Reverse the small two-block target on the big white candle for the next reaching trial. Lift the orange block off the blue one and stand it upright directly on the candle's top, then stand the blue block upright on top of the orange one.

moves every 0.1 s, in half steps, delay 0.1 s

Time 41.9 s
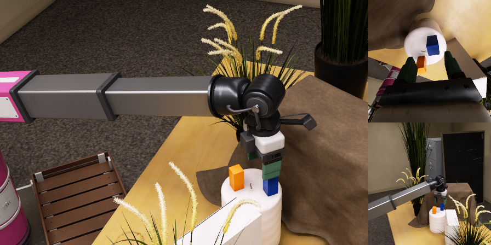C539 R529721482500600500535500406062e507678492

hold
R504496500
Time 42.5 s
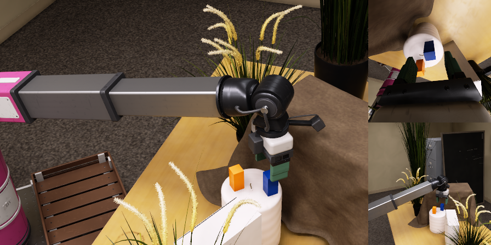C539 R533722481500600500535500406062e511678491

R500540502
R500550500
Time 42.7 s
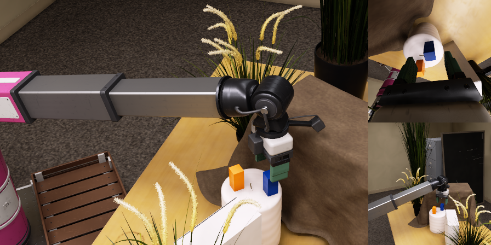C539 R533722481500600500535500406062e511680491

R500550500
R500540502
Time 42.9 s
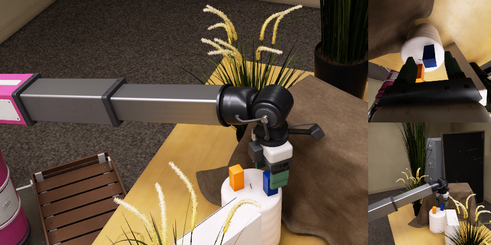C539 R533729481500600500535500406062e511685491

R500524504
R502510502
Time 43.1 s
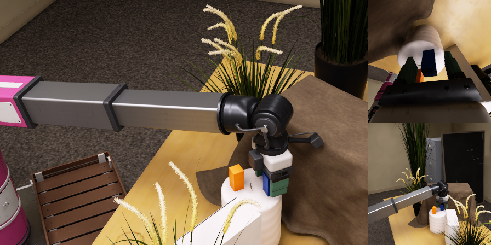C539 R533734481500600500535500406062e511690491

R502502502
R500498502
